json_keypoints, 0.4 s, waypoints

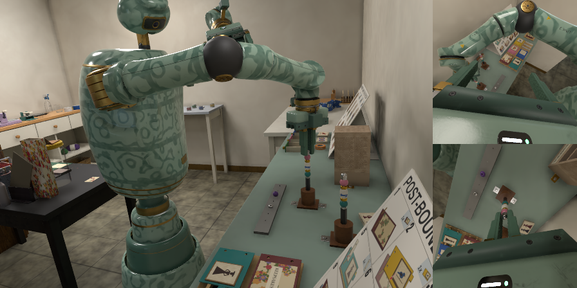R 564 -95 956, -2 0 -100, 84 54 -1, 12. L 364 -65 1251, 26 -79 -56, -96 -22 -15, 110. Base. Camera 483 -941 1232, -21 94 -27, 98 18 -11
{"right": {"points": [566.1, -95.6, 1076.2, 550.1, -103.7, 956.5, 577.2, -86.3, 956.0]}, "left": {"points": [332.3, 29.1, 1317.3, 301.3, -79.5, 1240.7, 426.7, -51.4, 1260.5]}, "base": [0.0, 0.0, 0.000]}

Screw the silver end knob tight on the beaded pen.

{"right": {"points": [566.0, -96.2, 1076.6, 550.3, -91.0, 956.9, 577.9, -100.3, 956.4]}, "left": {"points": [332.3, 28.8, 1317.2, 301.4, -79.8, 1240.6, 426.8, -51.7, 1260.5]}}
